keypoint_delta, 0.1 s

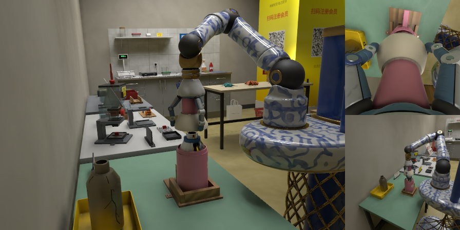R 57 214 825, 0 100 0, 100 0 -10, 106, tips 0 -63 147, 53 29 147, -53 29 147. Base. Camera 475, -1 22 98, 100 4 0

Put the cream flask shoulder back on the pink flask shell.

R500512501516500499486500502t500516500i479488499m520486499 B500500500
